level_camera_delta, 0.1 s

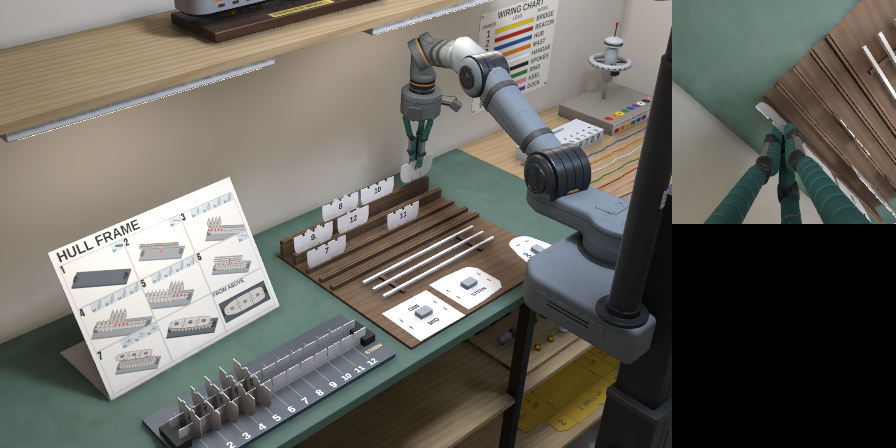R 214 1005 1934, -1 100 1, 65 1 -76, 6. Base. Camera 1125, 0 53 85, 100 -1 0

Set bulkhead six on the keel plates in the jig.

R517497463500497499494
